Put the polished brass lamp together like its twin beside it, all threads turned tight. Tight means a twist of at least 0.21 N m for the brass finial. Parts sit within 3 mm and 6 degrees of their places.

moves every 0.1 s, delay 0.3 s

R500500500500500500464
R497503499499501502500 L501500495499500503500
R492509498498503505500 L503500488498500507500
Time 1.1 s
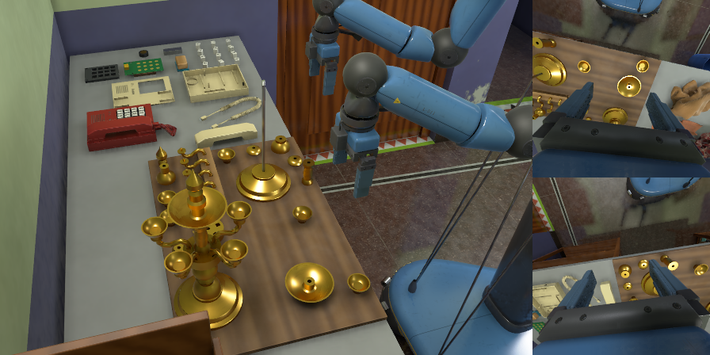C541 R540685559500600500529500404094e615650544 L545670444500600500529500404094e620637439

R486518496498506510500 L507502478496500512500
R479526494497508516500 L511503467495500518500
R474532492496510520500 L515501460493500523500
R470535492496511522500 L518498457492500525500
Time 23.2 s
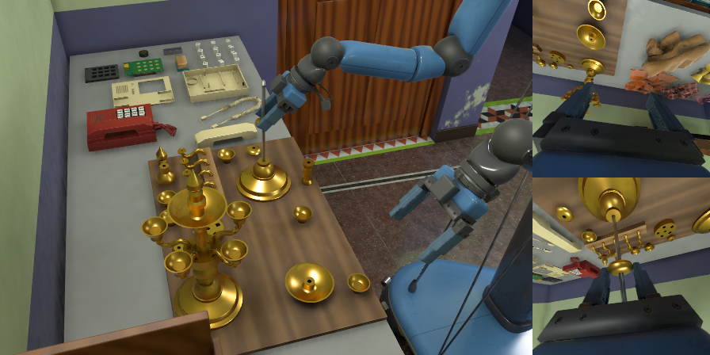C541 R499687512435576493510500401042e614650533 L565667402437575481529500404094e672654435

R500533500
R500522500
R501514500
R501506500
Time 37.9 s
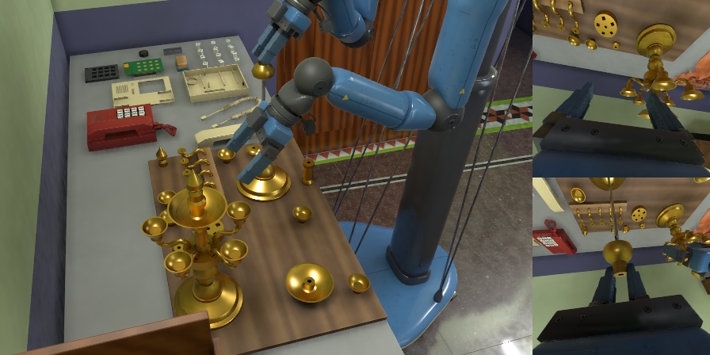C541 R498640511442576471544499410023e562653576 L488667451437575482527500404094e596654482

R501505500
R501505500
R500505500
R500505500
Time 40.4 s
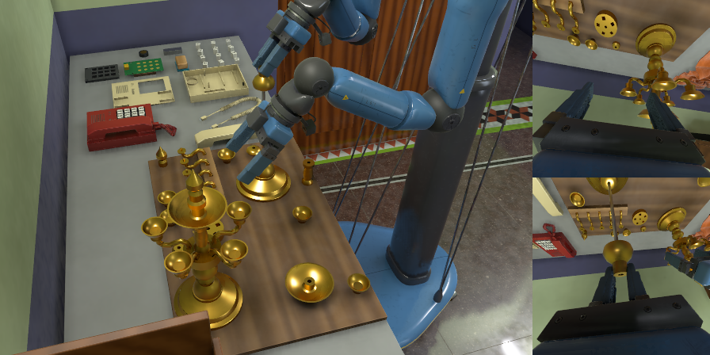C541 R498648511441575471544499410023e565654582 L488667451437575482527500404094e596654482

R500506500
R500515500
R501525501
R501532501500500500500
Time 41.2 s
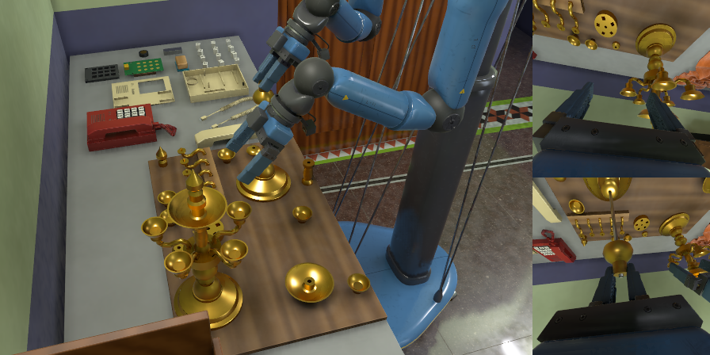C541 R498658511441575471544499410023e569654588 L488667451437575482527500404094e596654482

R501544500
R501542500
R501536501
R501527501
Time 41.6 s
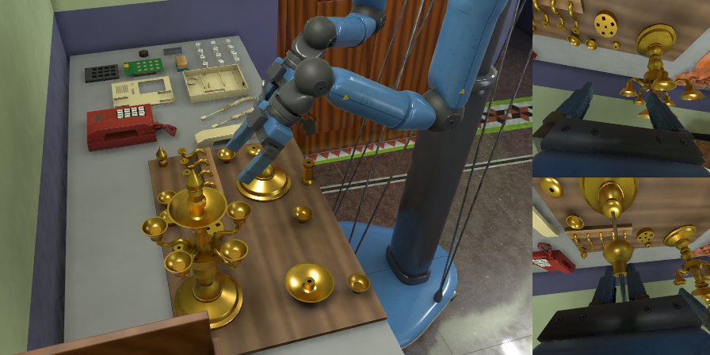C541 R498679511441575471544500410023e573653595 L488667451437575482527500404094e596654482

R501519500
R501512500
R501505500
hold
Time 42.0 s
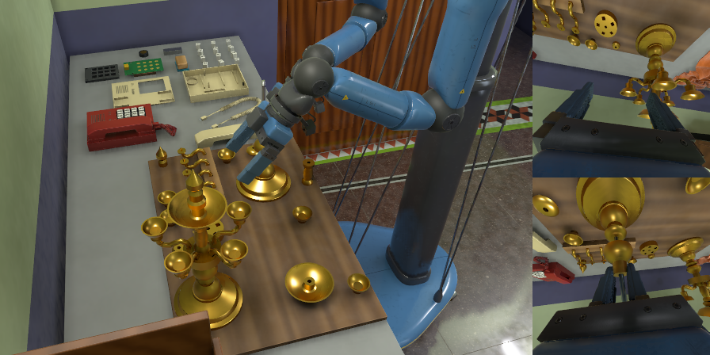C541 R498694511441575471544500410023e574653597 L487667451437575482527500404094e596654482

hold
R500500500500500500516
hold
hold
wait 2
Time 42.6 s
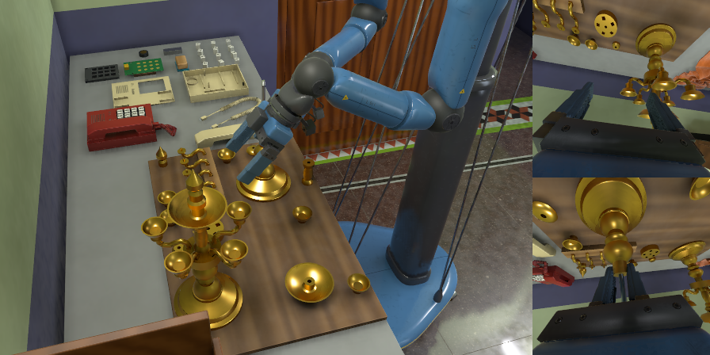C541 R498699511441575471544500410023e574653597 L488667451437575482527500404094e596654482

hold
R504497502 L498504501
R510493506 L496511503500499500500
R513488512 L492522505500498500500
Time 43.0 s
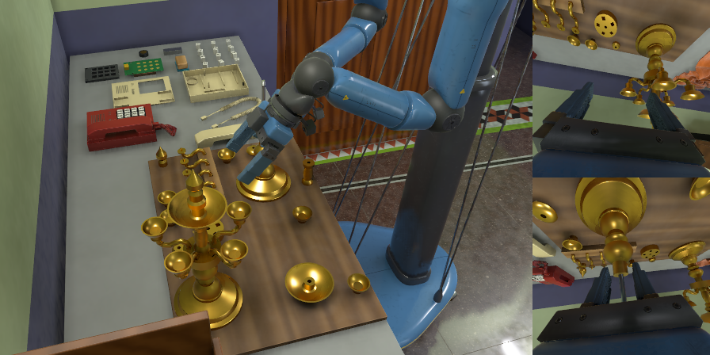C541 R498699511441575471544500410039e574653597 L488667451437575482527500404094e596654482

R514484518 L487533508500497500500
R509484522 L483541510500496500500
R499487524 L482545511500496500500
R485488524500501500500 L481546511500496500500
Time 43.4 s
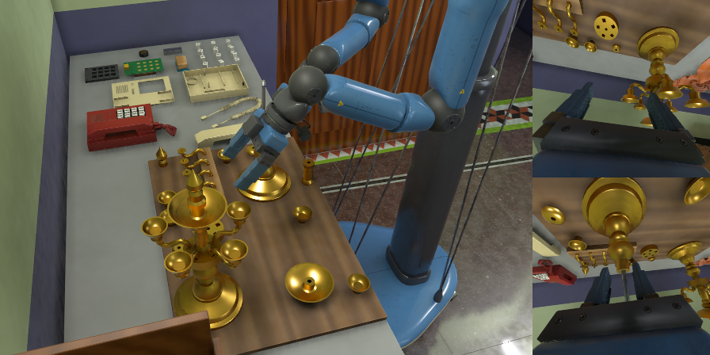C541 R503695515441575471544500410039e576652601 L485675452437576481529500404094e596654482

R472486524500502500500 L481547511500495500500
R463485523500503500500 L481547511500495500500
R457484522500503500500 L481547511500496501500
R455484520501503500500 L482546510500496501500
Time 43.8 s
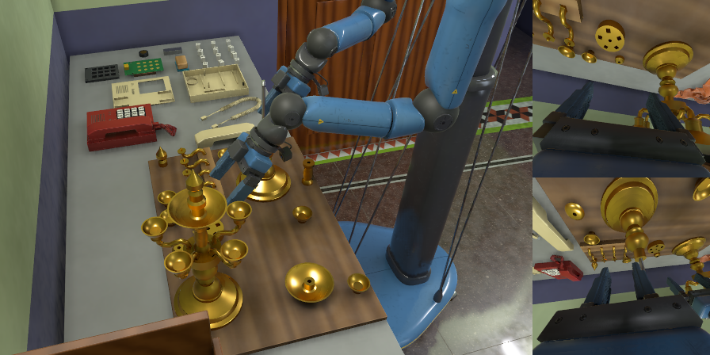C541 R502690524441575471544499410039e582651606 L478692457439576477534500406094e593654481

R454484519501504500500 L483544509500496500500
R454484519500504500500 L487537508
R454484518500504500500 L492527506500499500500
R454484518500504501500 L497516503501499500500
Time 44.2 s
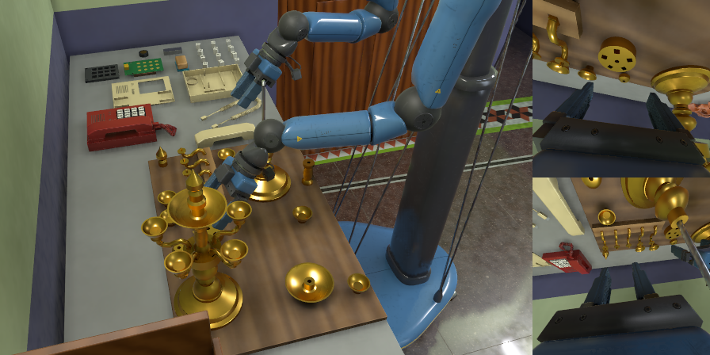C541 R481682534440576474539499408039e582652597 L469715462440575472542500409094e583653481

R455483518501504501500
R456483517501504500500 L500500500500500500500
R458483516500504500500
R465485514500504500500
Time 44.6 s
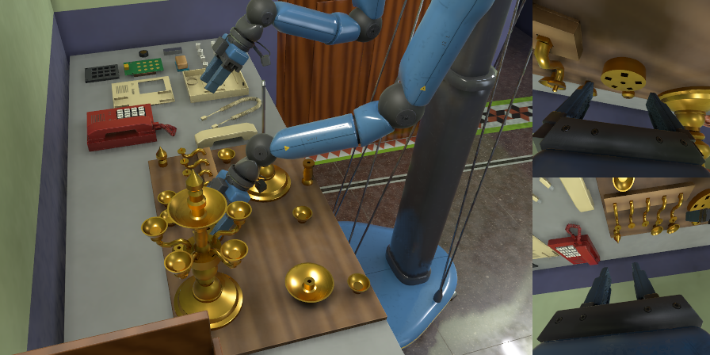C541 R461676543438575477534499406039e569654587 L466726464441576471544500410094e575651482

R475488510500503500500
R486492506500502501500
R495496503
R500499500501501500500
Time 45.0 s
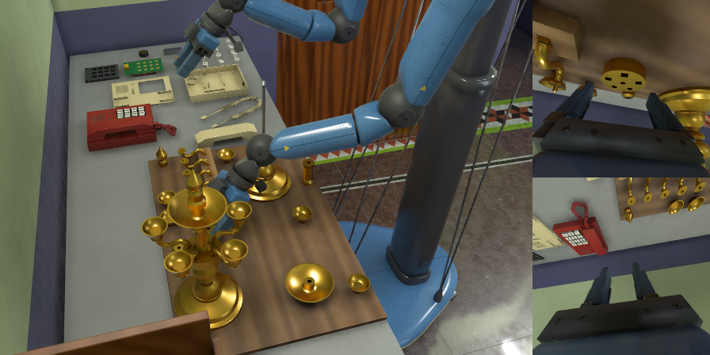C541 R444669549438576481529500404039e553653582 L465726464441575471544500410094e574651482

hold
R501500500500500500500
L500503500
L500509500
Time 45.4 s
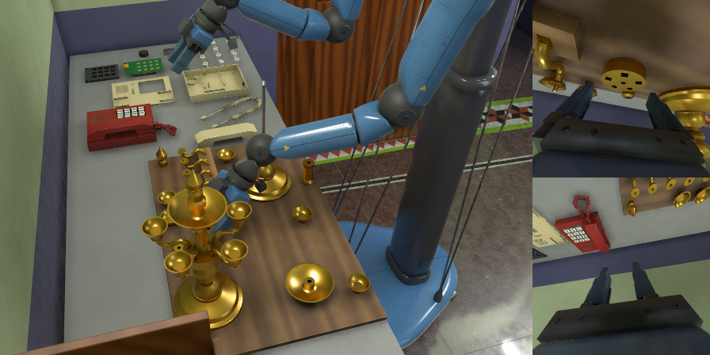C541 R441667550437576482527500404039e550652581 L466726464441575471544500410094e574651482

L500513500
L500513499
L500511499500500500460
L500506500500500500460
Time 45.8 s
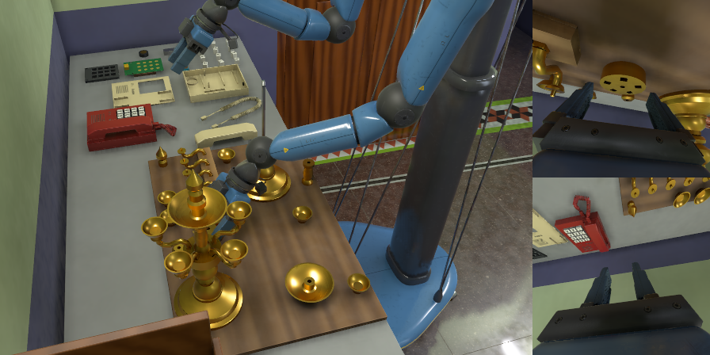C541 R441667550437576482527500404039e550652581 L466727464441575471543500410094e573651482

L500502500500500500460
hold
L500500500
L501500500500500500460
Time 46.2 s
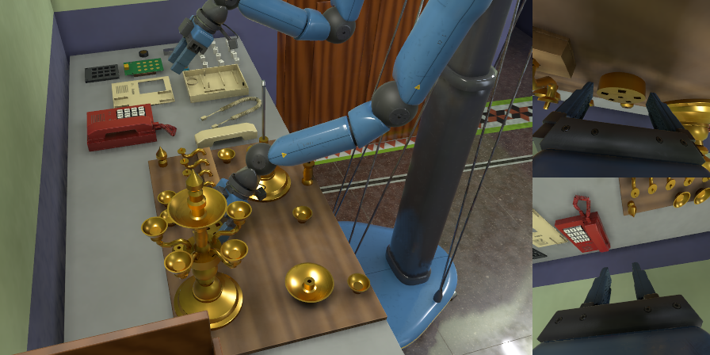C541 R441667550437576482527500404039e550652581 L465732463441575471544500410094e571650482

L501500500500500500490
L501500500500500500490
L500500500500500500490
hold
hold
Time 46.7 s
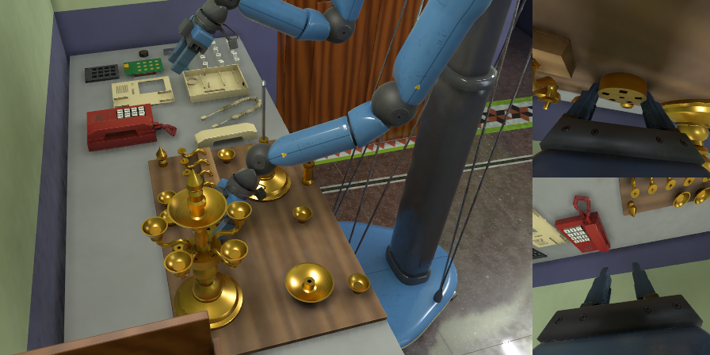C541 R441668550437576482527500404039e550652581 L465732463441575471544500410074e571650482

L501491501
L502480503
L504464508500502500500
L508453512500503500500
L511448516500503501500
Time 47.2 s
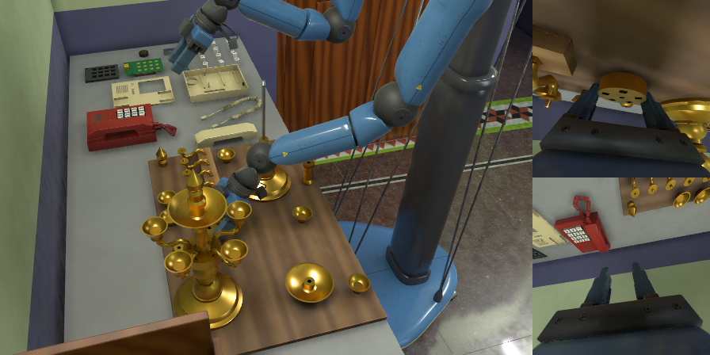C541 R441668550437576482527500404039e550652581 L466730464441576471544500410074e572651482

L512448519499504501500
L512448520499504501500
L512449520500504501500
L512449520500504500500
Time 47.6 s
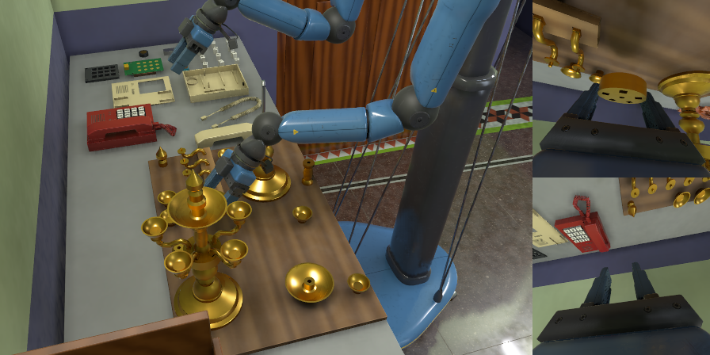C541 R441667550437576482527500404039e550652581 L470711469440576474540500408074e582653482

L513449521500505500500
L514450523500505501500
R501499500 L515451525500505501500
L515451526500505500500
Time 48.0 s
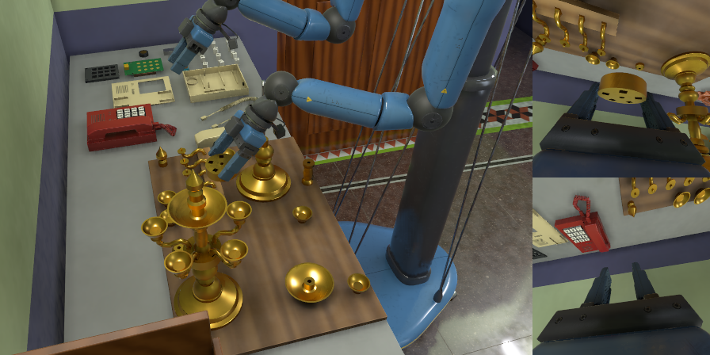C541 R441668550437576482527500404039e550652581 L475691477439576477535500406074e590654483

L516452527500506500500
L516454528500506500500
L517456530500506500500
L519459531500508501500
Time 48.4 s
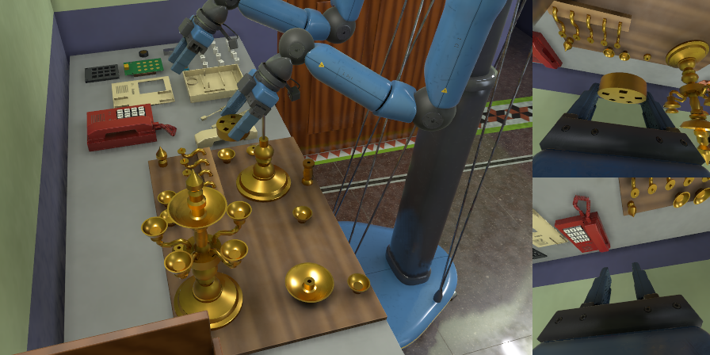C541 R441667550437576482527500404039e550652581 L482668489437576483526500404074e592654483

L520465531500509501500
L521478529500510500500
L519491525500510500500
L515502519500508500500
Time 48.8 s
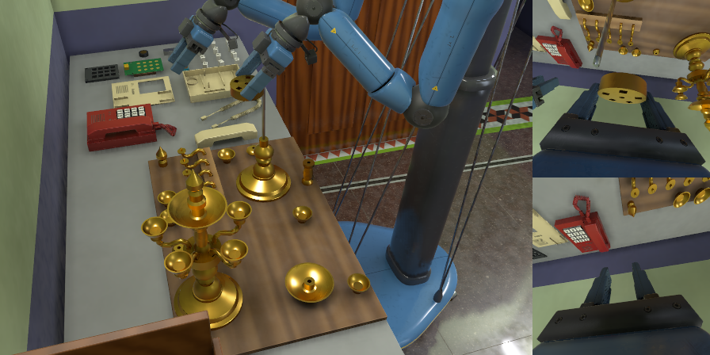C541 R441667550437576482527500404039e550652581 L489652500436576488517500402074e589654485

L510508512500505500500
L504506505
hold
hold
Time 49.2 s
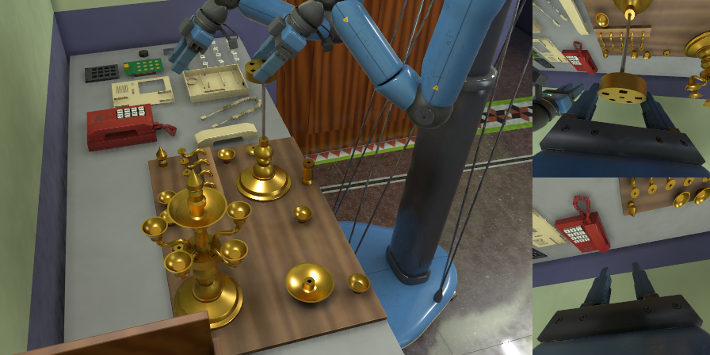C541 R441667550437576482527500404039e550652581 L497648511435576498503500400074e591654485

hold
L501498501
L501500501
L501502500
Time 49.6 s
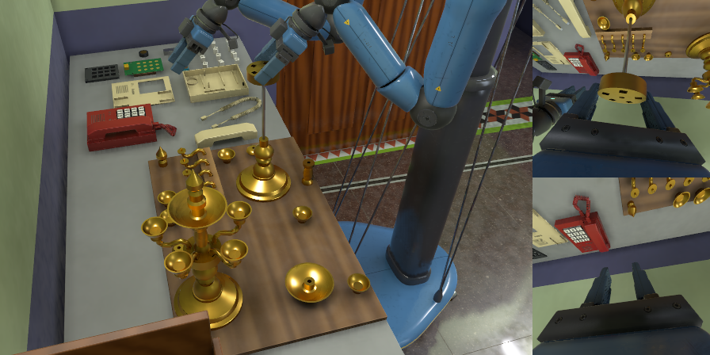C541 R441667550437576482527500404039e550652581 L498649512435576498502500400074e592654484

L501504500
L501505500
L501505500
L501504500
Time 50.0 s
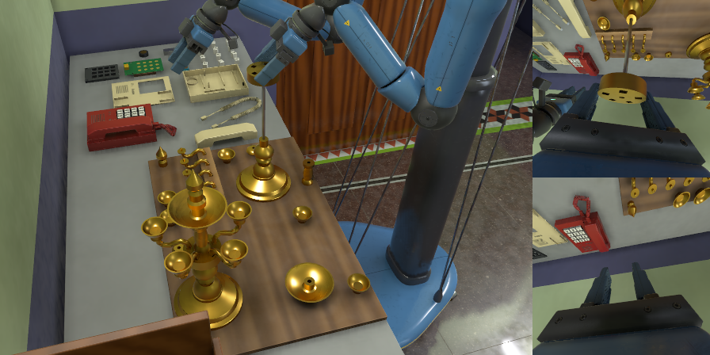C541 R441667550437576482527500404039e550652581 L498650512435576498502500400074e593654484

L501504500
L501505500
L501504500
L500504500
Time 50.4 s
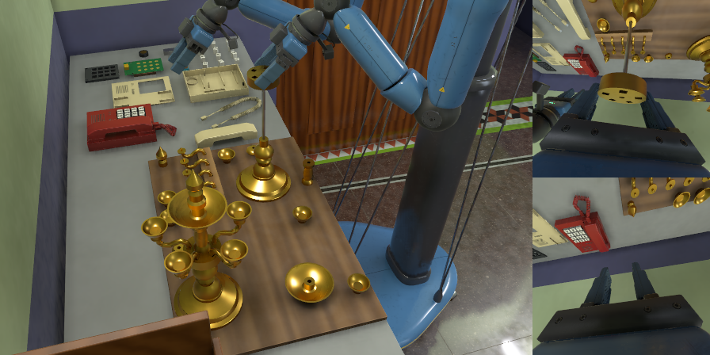C541 R441667550437576482527500404039e550652581 L498653512435576498502500400074e594654483

L501504500
L501504500
hold
hold
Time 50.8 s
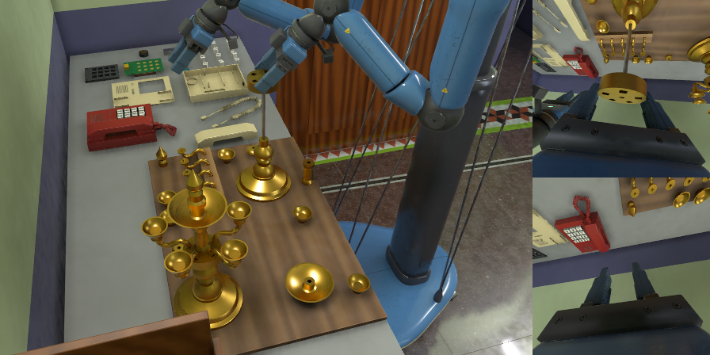C541 R441667550437576482527500404039e550652581 L498655512435576498502500400074e596654483

hold
hold
L501506500
L501514500
L501523500
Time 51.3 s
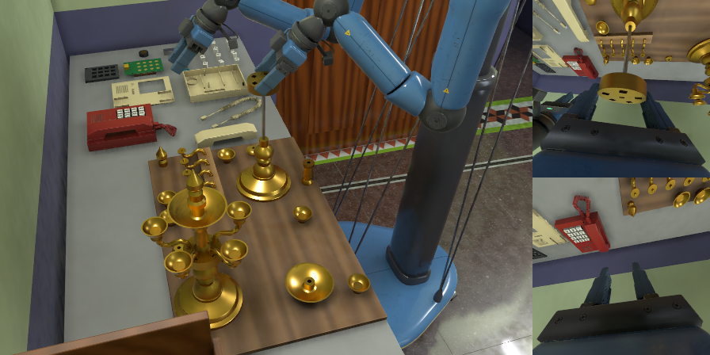C541 R441667550437576482527500404039e550652581 L498656512435576498502500400074e597654482

L501530500
L500537500
L501540500
L501542500
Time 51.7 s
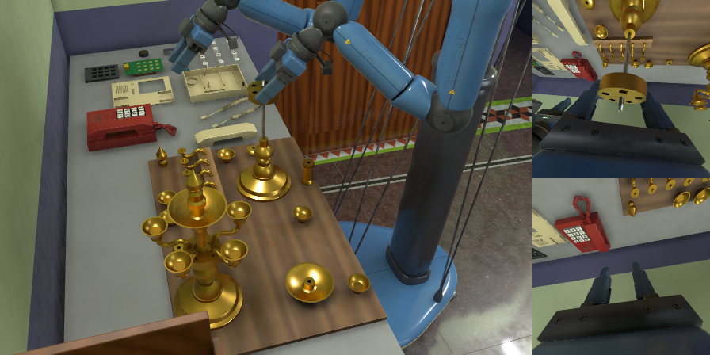C541 R441667550437576482527500404039e550652581 L498664512435576498502500400074e600654481

L501541500
L501533500
L501524500
L500516500
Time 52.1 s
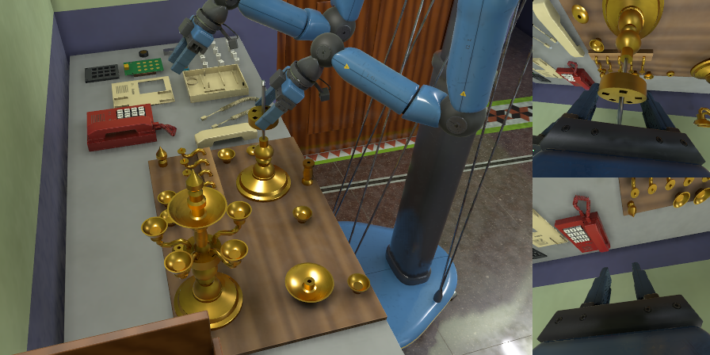C541 R441667550437576482527500404039e550652581 L498683512435576498502499400074e606654477

L500510500
L501504500
L501501500
hold
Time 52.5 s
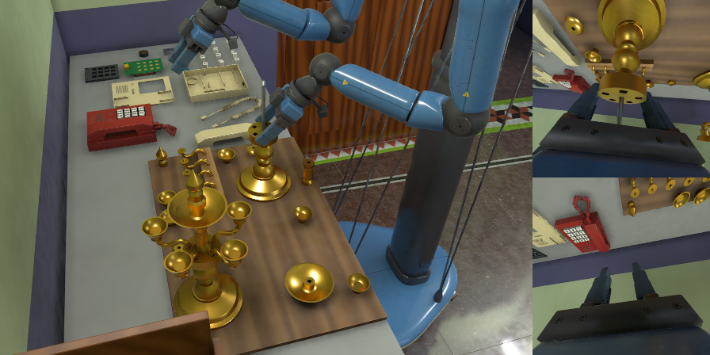C541 R441667550437576482527500404039e550652581 L498693512435576498502500400074e607653477

hold
L500500500500500500516
hold
hold
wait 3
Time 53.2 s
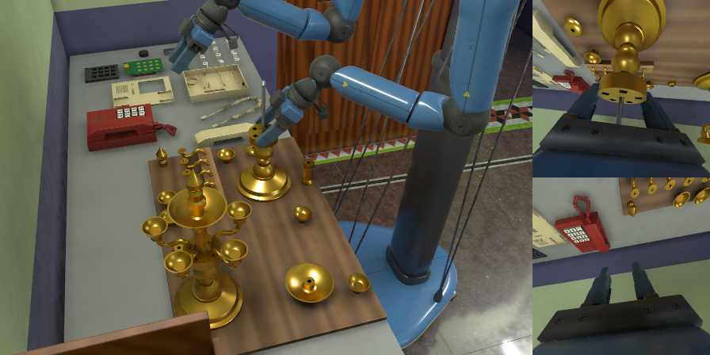C541 R441667550437576482527500404039e550652581 L498694512435576498502500400074e607653477

L504496500
L510489500
L510478498
L506465495
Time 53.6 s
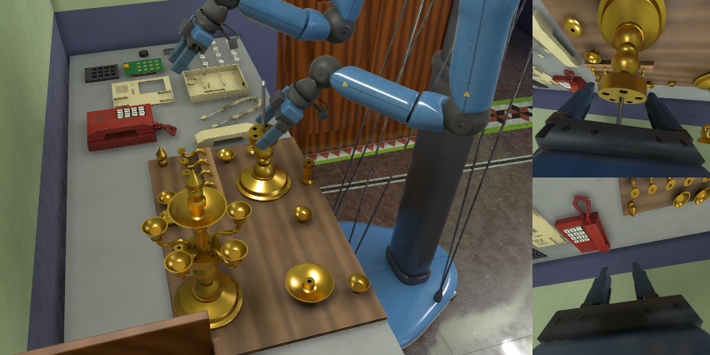C541 R441667550437576482527500404039e550652581 L498694512435576498502500400090e607653477

L498456492
L488451490
L481450489
L478450488500500501500
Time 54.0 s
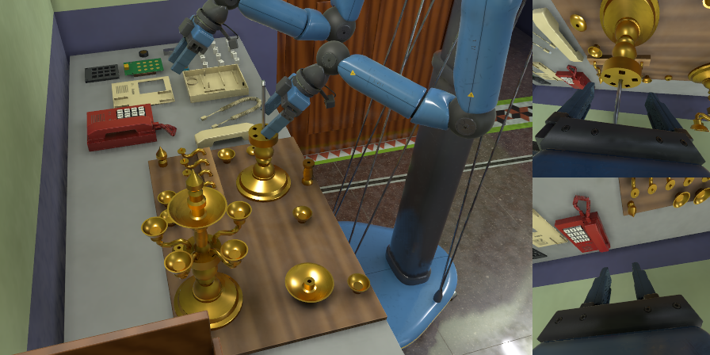C541 R442667550437576482527500404039e550652581 L501682511435576498502500400090e610653475

L477451485500499502500
L479453479500497503500
L482454473500495504500
L484455467499493505500
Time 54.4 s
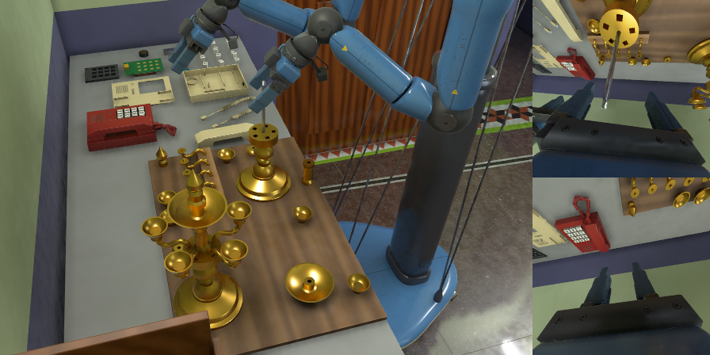C541 R441667550437576482527500404039e550652581 L493660505434575499502500400090e600654481

L486458464499492506500
L487460461499492507500
L489461458498491508500
L491462457498490509500
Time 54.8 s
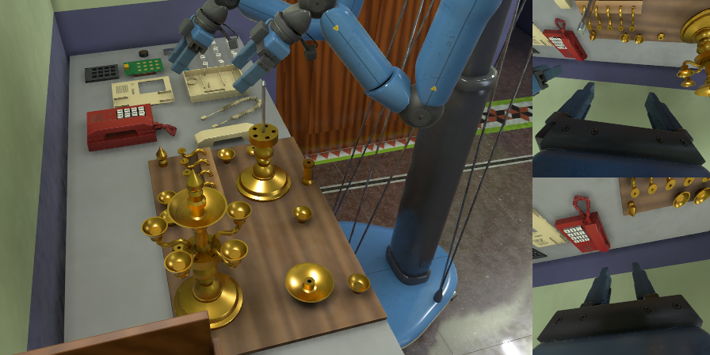C541 R441667550437576482527500404039e550652581 L485640493430571493510500401090e586653485

L492464455498489509500
L493465453497489509500
L494466452497489509500
L495467451497489509500
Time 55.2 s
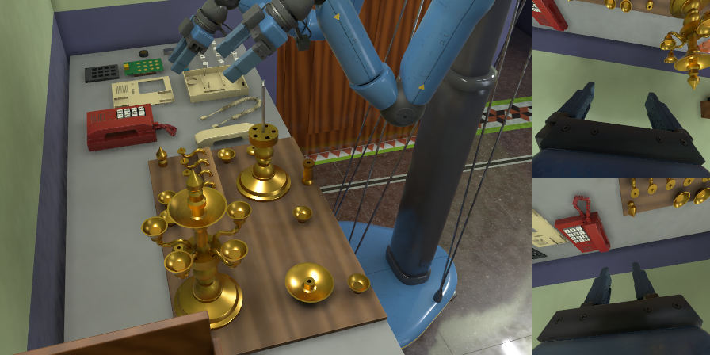C541 R441667550437576482527500404039e550652581 L481625477424563483521500402090e575651483

L496467451496488509500
L497467451495488509500
L499468451495489509500
L502469450495489509500
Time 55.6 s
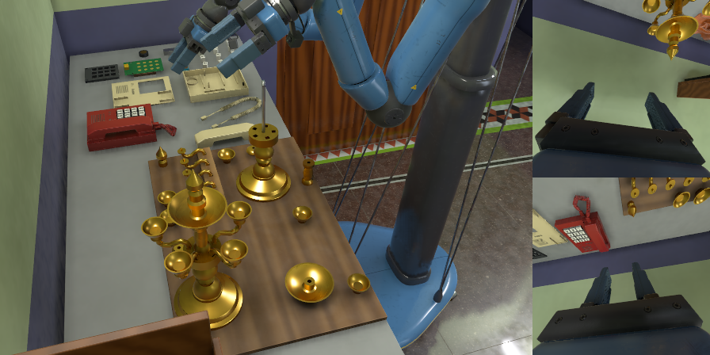C541 R441667550437576482527500404039e550652581 L478609453420550466539500408090e566649479

L505470450495489508500
L508471450495489508500
L512473450495490507500
L516475450495491506500
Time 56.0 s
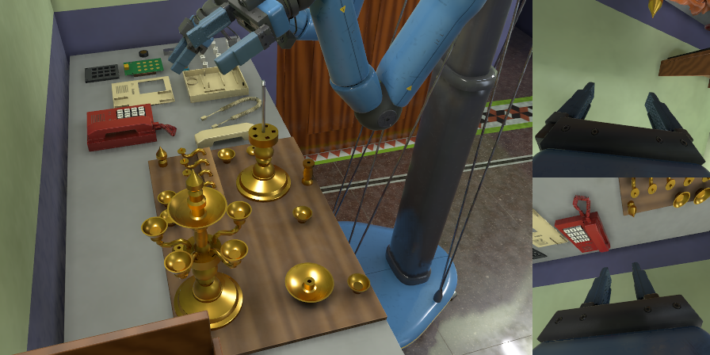C541 R441667550437576482527500404039e550652581 L478597434421538452552500415090e559645472

L522478451495492506500
L527482453495493505500
L532486457496494504500
L536491462498495503500
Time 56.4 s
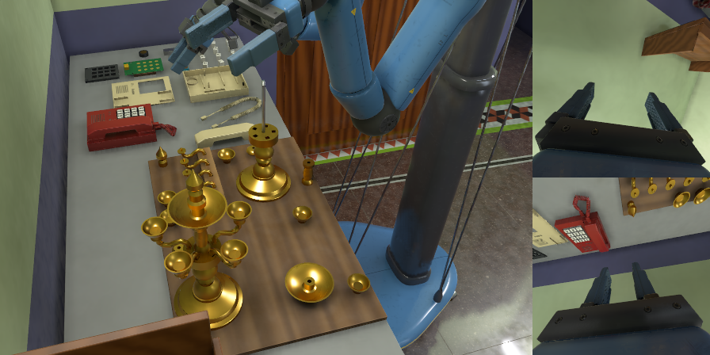C541 R441667550437576482527500404039e550652581 L484583409427525437565500424090e556642463

L534495470
L526498480499499501500
L516499489
hold
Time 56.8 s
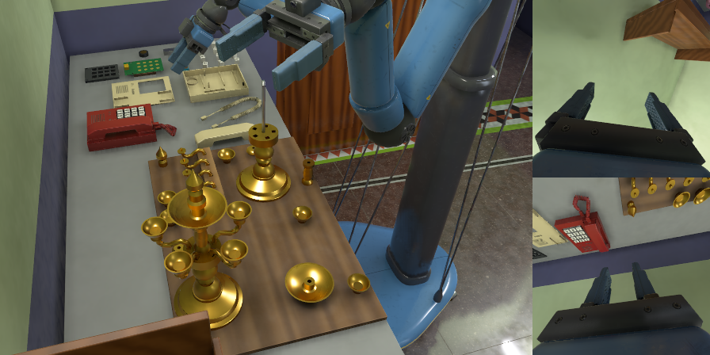C541 R441667550437576482527500404039e550652581 L499578391431518430571500430090e561642453

hold
L499500501
hold
R500501500 L501502500
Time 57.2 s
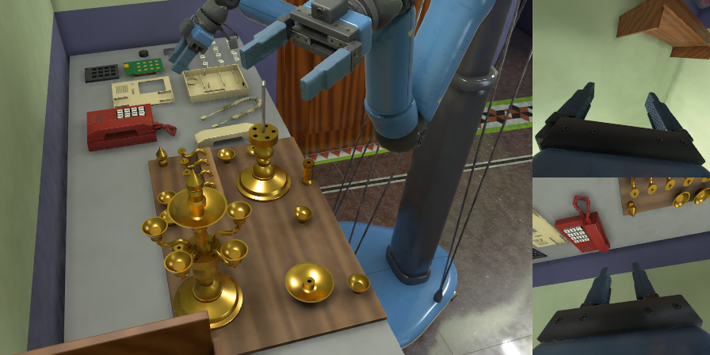C541 R442667550437576482527500404039e550652581 L504578387431517430572500430090e566642450

R500507500e500507500 L501507500e500507500
R501515500e500516500 L501515500e499515499
R500521500e501521500 L500522500e500521500
R499526500e502521500 L499526500e503524503
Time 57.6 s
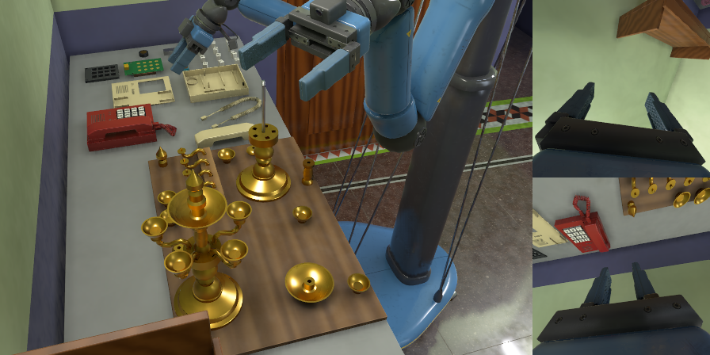C541 R441668550437576482527500404039e550652581 L504579387431517429572500430090e566642450

R500526500e502521501 L499525500e503523503
R501521500e501521500 L500521500e500521500
R500518500e500521500 L501519500e499520499
R500519500e500521500 L501520500e499520499
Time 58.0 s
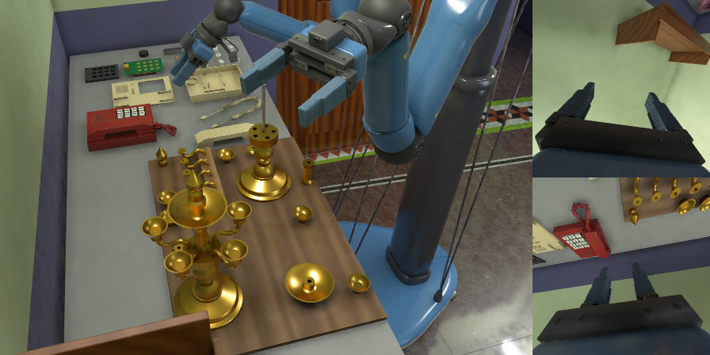C541 R441679550437576482527500404039e550660581 L504589387431517429572500430090e567651451

R500520500e500521500 L500520500e499520499
R500521500e500521500 L500520500e499520499
R500518500e499521500 L500517500e497519497
R500511500e498517500 L500510501e495513495
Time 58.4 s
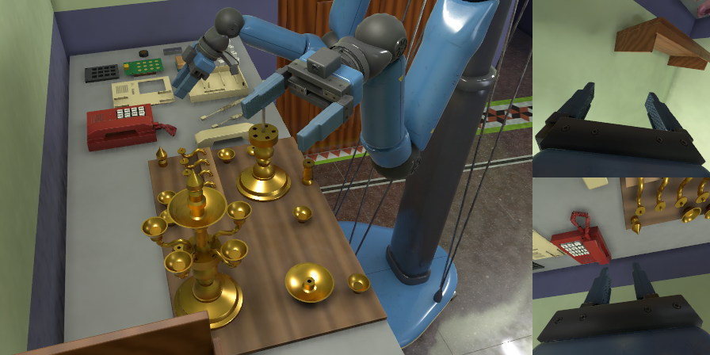C541 R441686550437576482527500404039e550670581 L504597387431517429572500430090e567660451

hold
L501500500
hold
hold
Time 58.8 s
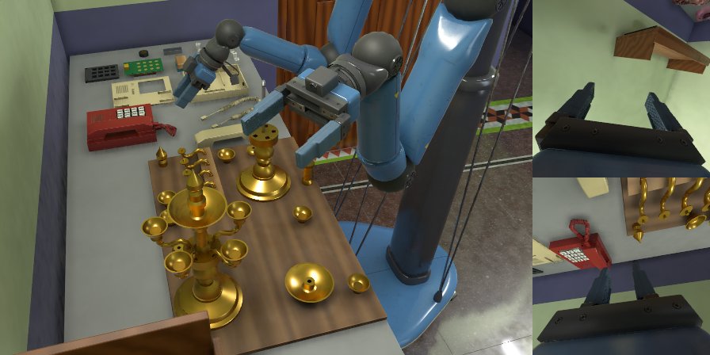C541 R441694550437576482527500404039e550678581 L504604387431517429572500430090e566668450

hold
R503504494501500497491
R507508485502500493500
R510513475503500489500
